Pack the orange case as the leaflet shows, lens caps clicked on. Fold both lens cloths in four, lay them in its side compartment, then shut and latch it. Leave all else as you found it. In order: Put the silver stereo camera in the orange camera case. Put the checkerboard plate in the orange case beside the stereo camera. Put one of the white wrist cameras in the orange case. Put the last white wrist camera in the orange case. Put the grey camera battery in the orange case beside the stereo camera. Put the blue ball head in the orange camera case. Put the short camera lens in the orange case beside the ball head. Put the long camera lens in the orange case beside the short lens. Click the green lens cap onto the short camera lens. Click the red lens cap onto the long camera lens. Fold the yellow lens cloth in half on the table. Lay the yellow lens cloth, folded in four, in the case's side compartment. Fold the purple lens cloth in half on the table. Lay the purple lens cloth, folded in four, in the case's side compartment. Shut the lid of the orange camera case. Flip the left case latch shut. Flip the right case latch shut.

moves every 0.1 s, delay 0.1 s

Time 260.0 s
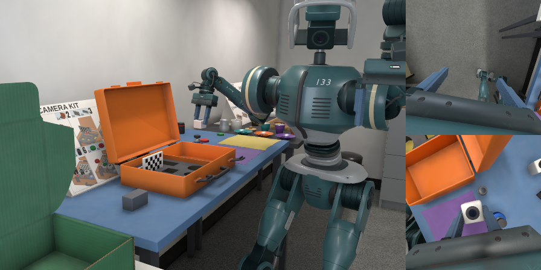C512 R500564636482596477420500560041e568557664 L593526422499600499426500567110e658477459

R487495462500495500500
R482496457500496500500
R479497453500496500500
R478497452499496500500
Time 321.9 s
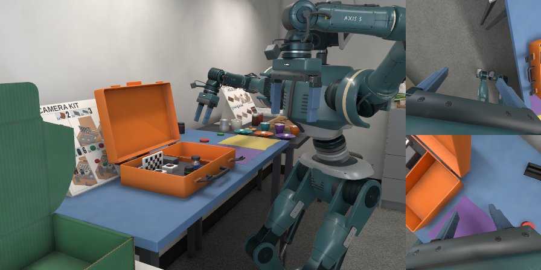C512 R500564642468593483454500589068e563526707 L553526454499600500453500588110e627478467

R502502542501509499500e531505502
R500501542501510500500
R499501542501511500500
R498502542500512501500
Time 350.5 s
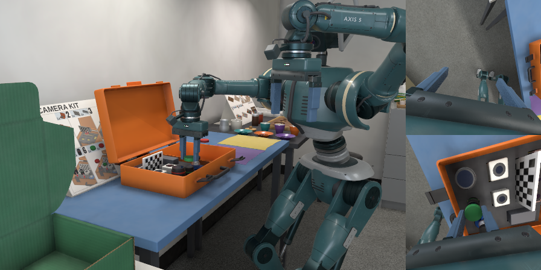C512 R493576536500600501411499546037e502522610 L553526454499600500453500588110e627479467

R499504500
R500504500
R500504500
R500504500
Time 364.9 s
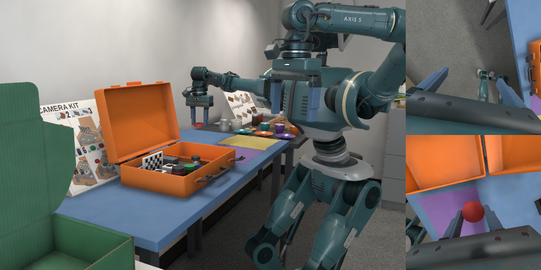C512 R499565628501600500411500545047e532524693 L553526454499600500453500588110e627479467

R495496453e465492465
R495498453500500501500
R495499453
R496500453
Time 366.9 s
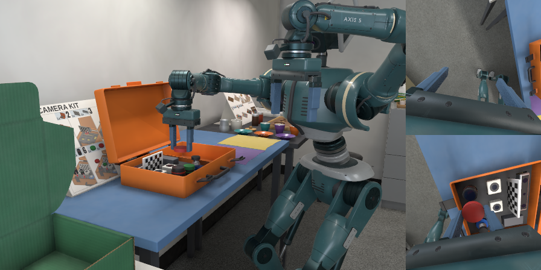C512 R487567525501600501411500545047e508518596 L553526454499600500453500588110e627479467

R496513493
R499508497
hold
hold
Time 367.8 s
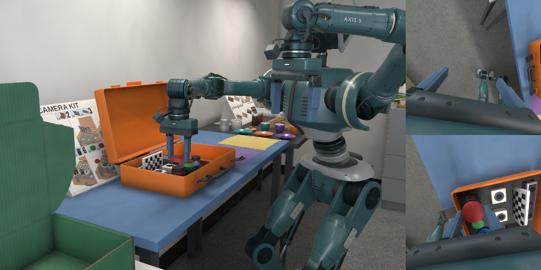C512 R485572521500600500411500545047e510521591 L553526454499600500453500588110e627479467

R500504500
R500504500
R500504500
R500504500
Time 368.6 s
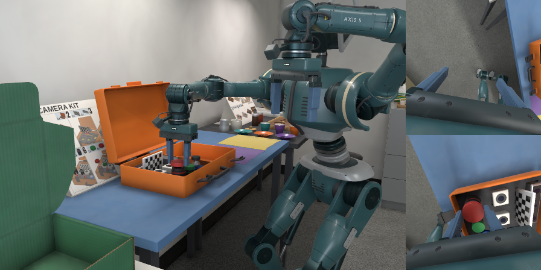C512 R485576521500600500411500545047e510523591 L553526454499600500453500588110e627479467

R500504500
R500504500
R500504500
R500504500
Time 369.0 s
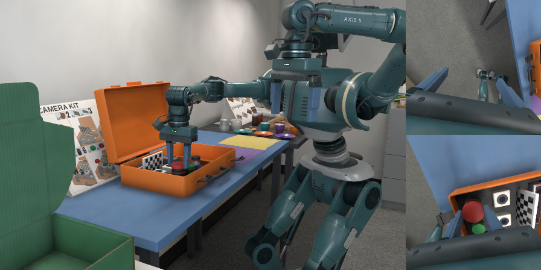C512 R485578521500600500411500545047e510524591 L553526454499600500453500588110e627479467

R500504500
R499504500
R499504500
R500500500
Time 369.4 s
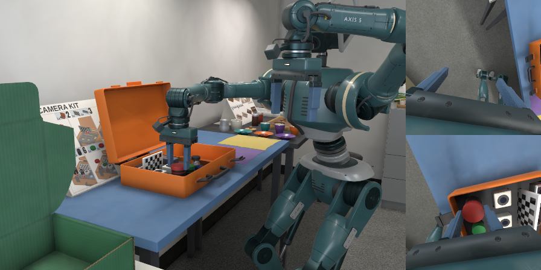C512 R485579521501600500411500545047e510525591 L554526454499600500453500588110e627479467

hold
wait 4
R499501500500500500490
R499503500
R500506500
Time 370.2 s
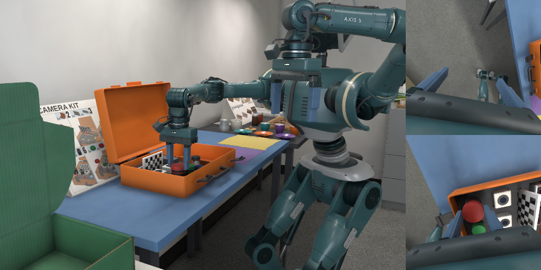C512 R485579521500600500411500545047e510525591 L553526454499600500453500588110e627479467

R500509500
R500511501
R500513501
R500514501
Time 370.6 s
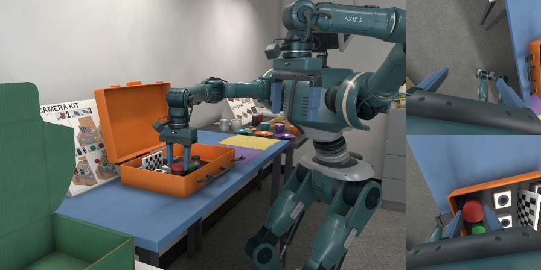C512 R485579521500600500411500545047e510525591 L554526454499600500453500588110e627479467

R500515501
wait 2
R500515501
R500516501
hold
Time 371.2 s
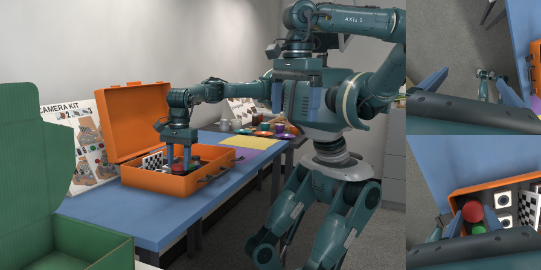C512 R485579520500600499411500545047e510525591 L554526454499600500453500588110e627479467

hold
R499512501
R500508501
R500504501
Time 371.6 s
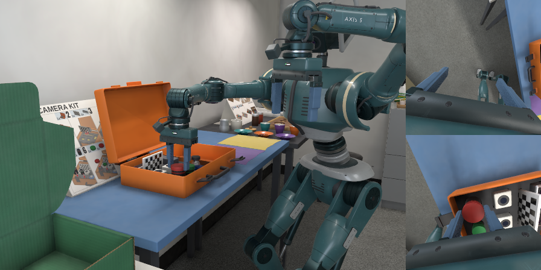C512 R485579520500600499411500545047e510525591 L554526454499600500453500588110e627479467

R500500501
R500497500
R500493500
hold
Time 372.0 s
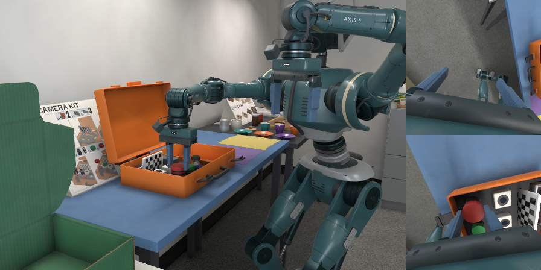C512 R485579521501600500411500545047e510525591 L553526454499600500453500588110e627479467

R500497500
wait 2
R500501500
R500503500
R500504500
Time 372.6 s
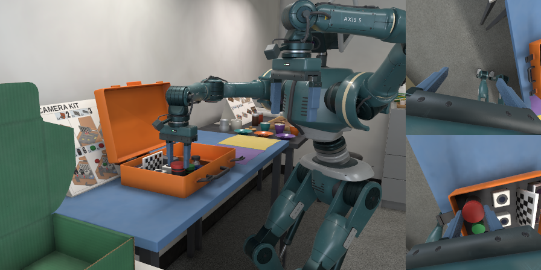C512 R485578521500600500411500545047e510524591 L553526454499600500453500588110e627479467

R500503500
R500502500
hold
hold
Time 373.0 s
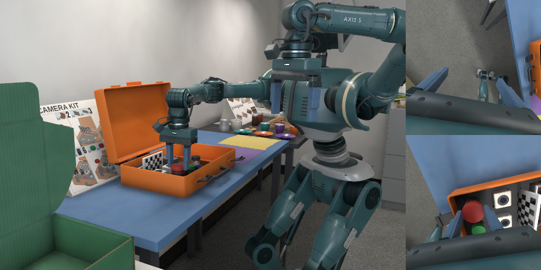C512 R485579521500600500411500545047e510525591 L553526454499600500453500588110e627479467

R500500500500500500510
R500500500500500500508
hold
hold
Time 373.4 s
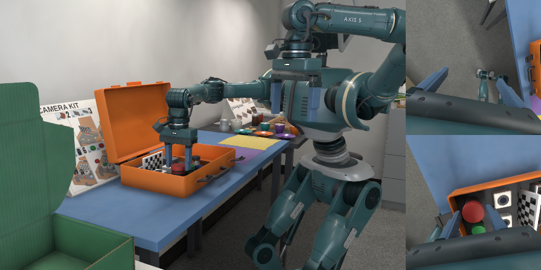C512 R485579521500600500411500545057e510525591 L553526454499600500453500588110e627479467

R500498500
R500490500
R500481500500500500488
R501473501
R502470503
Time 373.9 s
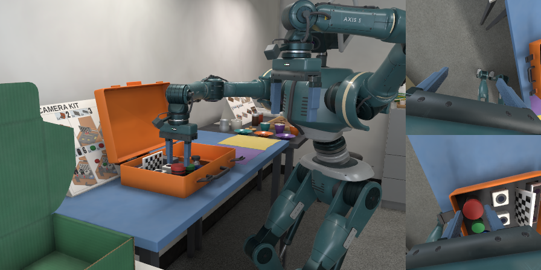C512 R485575521500600500411500545046e510522591 L553526454499600500453500588110e627479467

R506473514
R511480527
R514487535
R515492537
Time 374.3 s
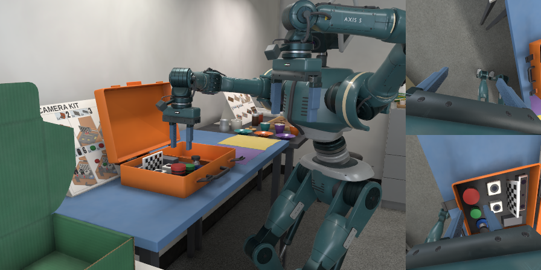C512 R487563527500600500411500545045e507517599 L553526454499600500453500588110e627479467

R513497531
R509499522
R505500511
R502501503
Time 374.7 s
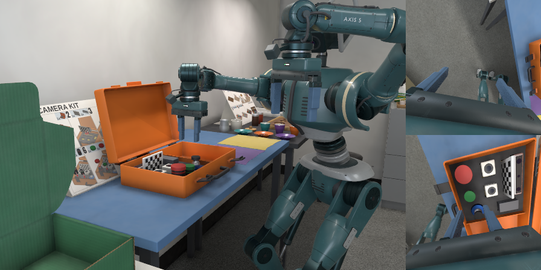C512 R493561541500600500411500545045e502516614 L553526454499600500453500588110e627479467

hold
hold
hold
hold
L502499498
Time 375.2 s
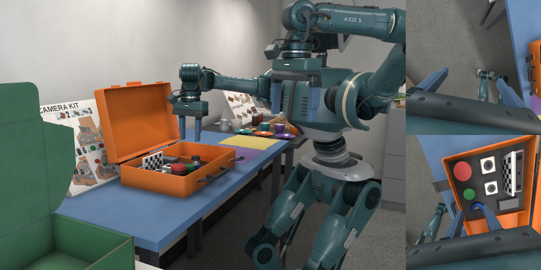C512 R493561541500600500411500545045e502516615 L553526454499600500453500588110e627479467

L505498496
L508498494499500500500
L511497491e511498501
L515496488499499501500e514497502
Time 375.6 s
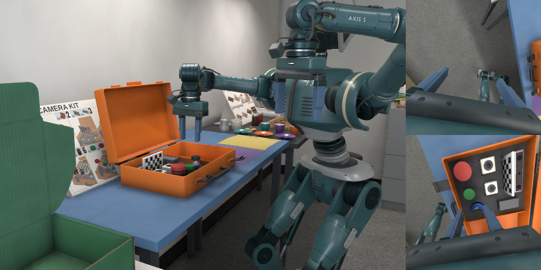C512 R493561541500600500411500545045e502516615 L556525452499600499453501588110e629480467

L518496487498499501500e517499501
L522497486e519501501
L525498485499499500500e521502501
L527498484499499501500e524503501
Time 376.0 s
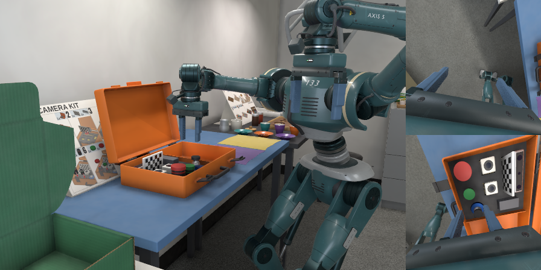C512 R493561541500600500411500545045e502516615 L565524446498600497453502588110e636479467

L529499484499500501500e526504501
L531502485e526506501
L532504485500501501500e527509501
R500500500 L532507487501502501500e527512501
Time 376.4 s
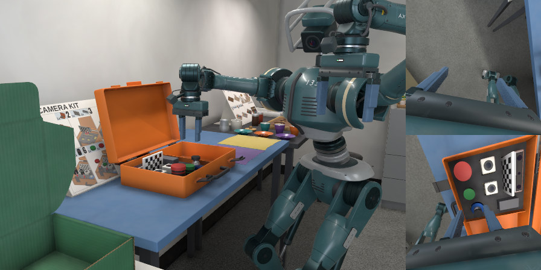C512 R493561541500600500411500545045e502516615 L578524439496600496452502588110e648481468

L532510490502503501500e526515500
L530514492503504501500e526517500
L527517495504505502500e524519500
L524520498504506502500e522522499
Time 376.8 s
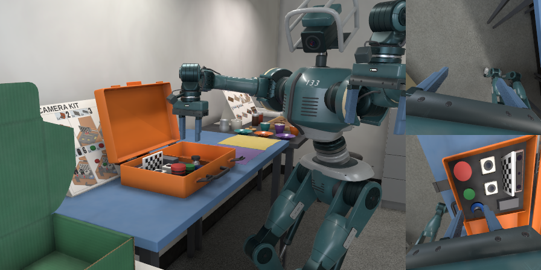C512 R493561541500600500411500545045e502516615 L592530435493600500457497590110e660488468

L519522500504508502500e519524498
L514524503505510502500e515526496
L509525506505511502500e512529495
L504526509504513503500e509529495
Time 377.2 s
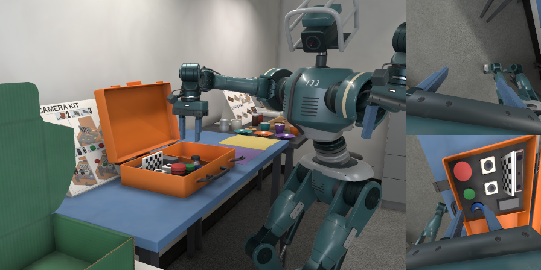C512 R493561541500600500411500545045e502516615 L599540436490599508470489595110e669499467

L499525512504514503500e505526495
L494523514504516503500e500527493
L490522515503518503500e497528492
L486520517502519503500e492524491
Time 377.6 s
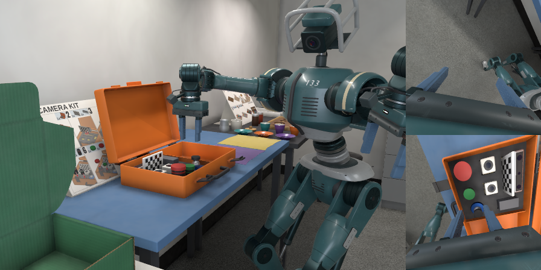C512 R493561541500600500411500545045e502516615 L598551441487598516494483598110e671512465

L483517518502519503500e489522490
L481513519501520503500e487519490
L480510519499520503500e484514490
L480508519498520502500
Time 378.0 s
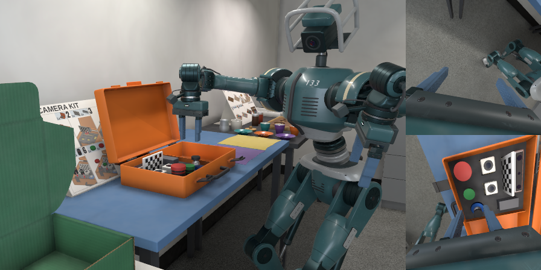C512 R493561541500600500411500545045e502516615 L590558449489597521525482595110e667521460

L480506519497520502500
Re501500500 L481503518497520502500e481506492
Re501500500 L483501516496519501500e482501493
L484499515495518501500e482499493
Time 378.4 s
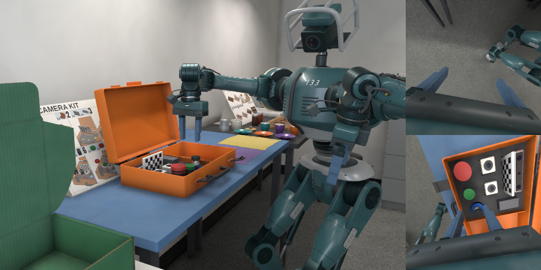C512 R493561541500600500411500545045e502516615 L581560457493598520553487584110e658526457

Re501499500 L486498514495517501500e483497495
L488498512495516500500e484495496
L489496511494515500500e485496497
L491496510495514500500e486493498
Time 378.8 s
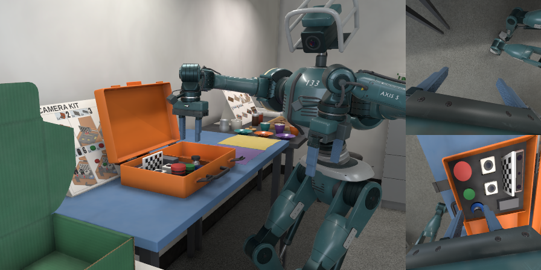C512 R493561541500600500411500545045e502516615 L575559463497599512573494568110e651525454

L492496507495512500500e489493498
L493497506495510500500e490492499
L495497505496508499500
L496496504496507499500
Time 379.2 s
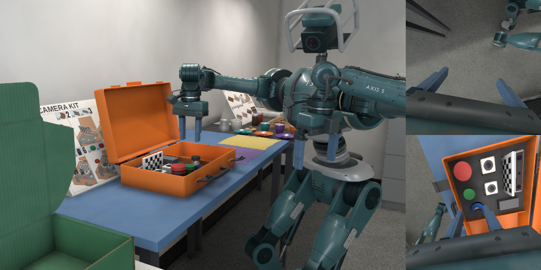C512 R493561541500600500411500545045e502516615 L572557467499600505584498554110e645522453

L497498503497506500500
L498499502498504500500e497495500
L499499501499502500500
L500499501499501500500
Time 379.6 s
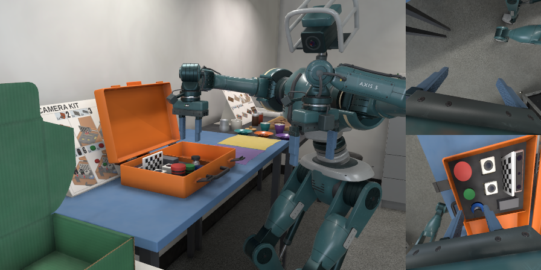C512 R493561541500600500411500545045e502516615 L571556468500600500588500547110e642520453

hold
hold
hold
B499499498
B496497491
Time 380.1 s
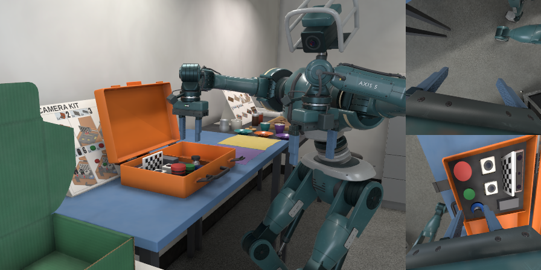C512 R493561541500600500411500545045e502516615 L571556468500600500588500547110e642520453

B492494481
B488490471
B483487462
B479484454
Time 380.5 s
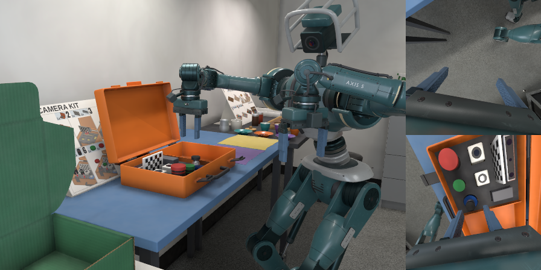C512 R493561555500600501414500551045e505516625 L565556476500600500591500541110e637520455

B476482446
B473480439
B470478434
B468476429
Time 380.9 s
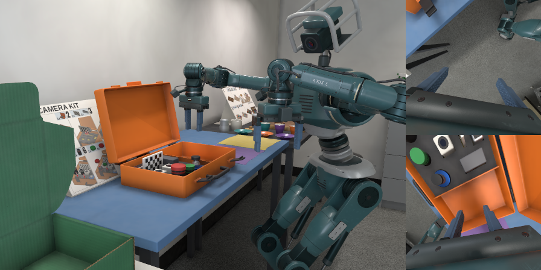C512 R495561589500600500425500566045e519516654 L553556499500600500597500524110e621520465

B467475425
B466475422
B465475422
B465475422
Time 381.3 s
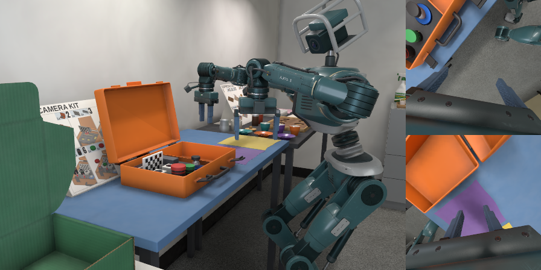C512 R508561633500600500442500581045e546516690 L543556532500600500600500501110e602520483

B465475424
B467476426
B469477430
B471479435
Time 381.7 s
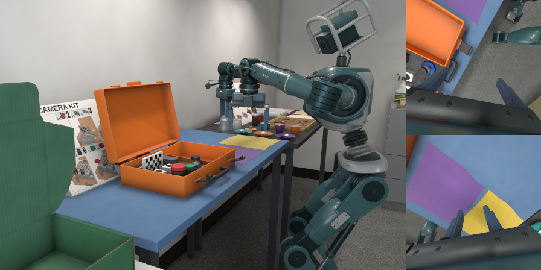C512 R532561673500600500463500593045e582516720 L542556567500600500597500477110e587520505

B474481442
B477483448
B481485456
B485488464
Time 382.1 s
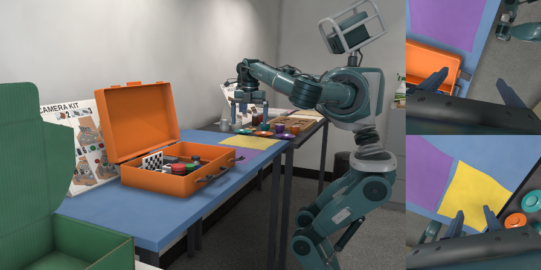C512 R555561698500600500479500598045e615516737 L547556592500600500592500461110e580520525

B489491474
B493494484
B497498493
hold
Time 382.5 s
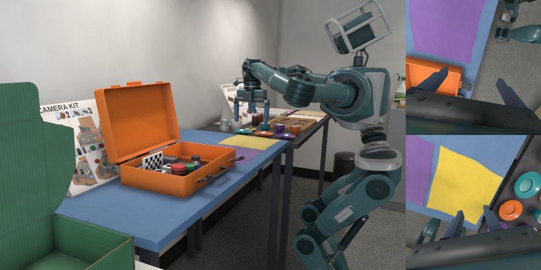C512 R566561708500600500486500599045e630516742 L550556602500600500589500454110e578520534

hold
hold
hold
hold
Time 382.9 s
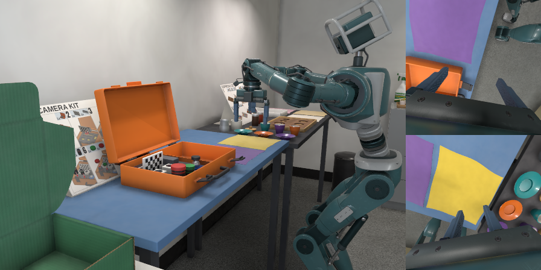C512 R565561707500600500486500599045e631516742 L549556602500600500589500454110e577520534

hold
R499500503500498500495 L498500509500500500460
R498501506500495500500 L496501520500500500460
R497503510500492500500 L493502532500501500460
R496504513500490500500 L491503542500501500460
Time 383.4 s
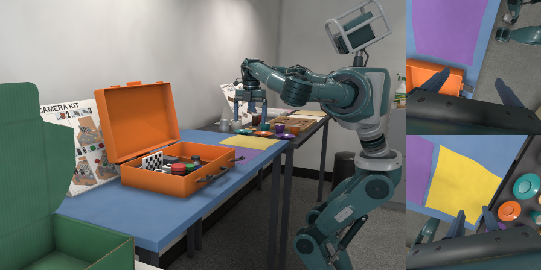C512 R565561709500600500483500598040e631516742 L548556606500600500589500454099e575519538

R496506515500488500500 L490505547500500500460
R496508515500487500500 L489508547500501500460
R495509514500488500500 L489510547
R495510513500488500500 L490511546e485497540
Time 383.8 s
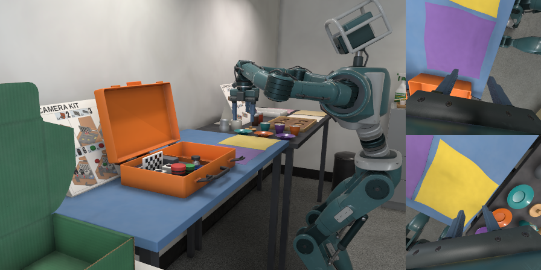C512 R563564715500600500465500594040e631517743 L544558626500600500588500453063e564517555

R495512513500487500500 L490513544
R495513512500487500500 L490513543500501501500
R495514511500488500500 L491515542
R496514511500488500500 L491516541501501501500
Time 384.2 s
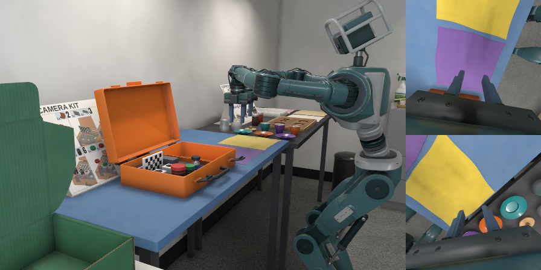C512 R561569720500600500448500585040e631520744 L539564646500600499588499452041e558517574

R496515510500487500500 L491517540501501500500
R495515510500487500500 L490518538
R495516509500487500500 L490519537
R495518508500488500500 L491520536500501501500e505505538
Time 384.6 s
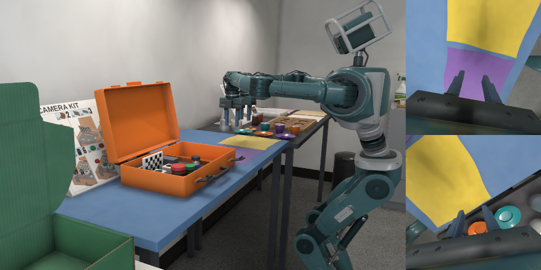C512 R558575725500600500432500573040e631523743 L535571664501600500587499451041e556521592

R495520507500488500500 L492524535
R496522507500487500500 L492527533
R496522506500489500500 L492528528
R497519505500491500500 L493525522
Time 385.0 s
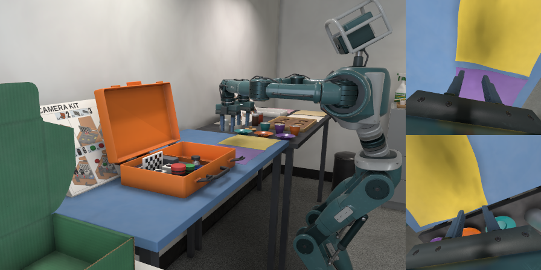C512 R556584728500600500419500559040e630528742 L531582679500600499587499450041e559525610

R498514503500494500500 L496519515
R498509502500496501500 L498512509
R499504500 L498505504
hold
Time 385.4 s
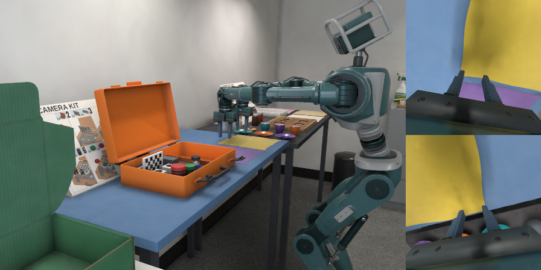C512 R555591730500600500413500550040e629531741 L529591687500600499587500450041e563530620

L500500500
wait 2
R500503500 L500504500
R500510500 L500510500
R500514500 L500514500
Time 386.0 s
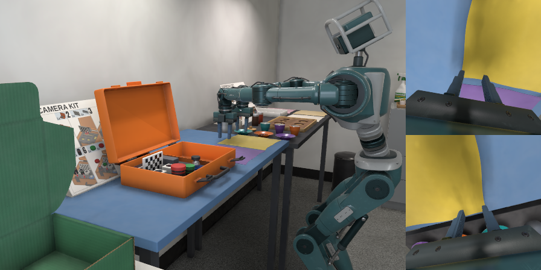C512 R555592730500600500413500550040e629531741 L529592687500600500587500450041e563531620

R500514500 L500513500
R500511500 L500510500
R500507500 L500507500
R500503500 L500504500
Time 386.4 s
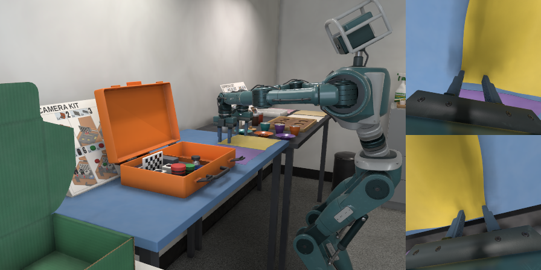C512 R555597730500600500413500550040e629534741 L529597687500600500587500450041e564534621

R500503500 L500504500
R500504500
R500505500
R500505500500500499493 L500504500500500499492
hold
